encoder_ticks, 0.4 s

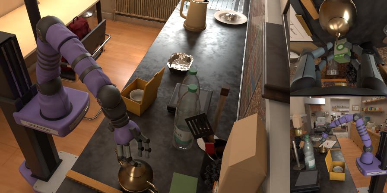R joints 27 20 0 96 7 35 -103, 603 -254 166, 48 -16 -86, 32 95 0, 29, tips 19 -23 146, 18 22 146, -18 22 147, -18 -22 146. Torso joints 528. Camera 781 -762 933, -23 71 -66, 94 33 3
2351,2273,2047,3139,2129,2442,881,29,19,-23,146,18,22,146,-18,22,147,-18,-22,146,528

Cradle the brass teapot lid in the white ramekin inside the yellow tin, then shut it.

2356,2285,2052,3167,2134,2402,873,24,19,-22,146,18,20,146,-18,20,147,-18,-21,146,528
